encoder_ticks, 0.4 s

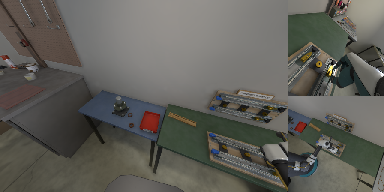R joints 6 51 78 13 -89 91, 346 -666 81, 0 0 -100, -17 -99 0, 13, tips 15 27 124, 15 66 125, 6 44 74, -10 40 65, -22 39 59. Torso joints 445. Base. Camera 75 11 698, 75 16 -64, 20 -98 0
2113,2623,2937,2198,1038,3088,13,15,27,124,15,66,125,6,44,74,-10,40,65,-22,39,59,445,0,0,2048

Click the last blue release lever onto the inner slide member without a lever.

2123,2614,2922,2187,1042,3086,15,15,25,124,15,68,125,6,44,74,-10,41,66,-21,39,59,445,0,0,2048
